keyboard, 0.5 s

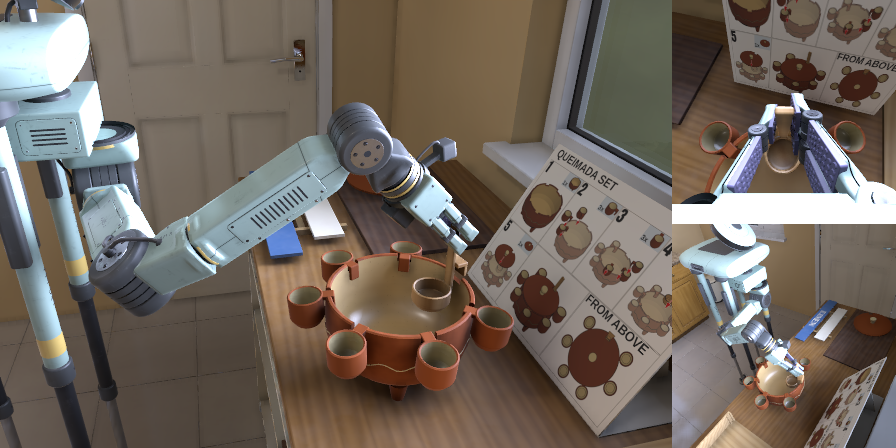R 183 416 761, 62 71 32, 47 -1 -88, 14. Base. Camera 629, 0 47 88, 100 -1 0

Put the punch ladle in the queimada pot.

> d2 f12 w3 x6
